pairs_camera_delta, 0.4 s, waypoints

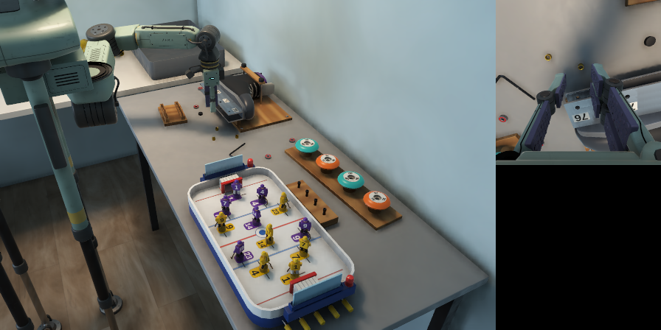R -128 -219 1560, 1 81 59, -17 -58 80, 32. Base. Camera 1608, 0 -81 -59

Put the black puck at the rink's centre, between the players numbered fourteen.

position x=-50 y=-44 z=+102 rotation rx=+0.1 ry=-1.8 rz=-1.3
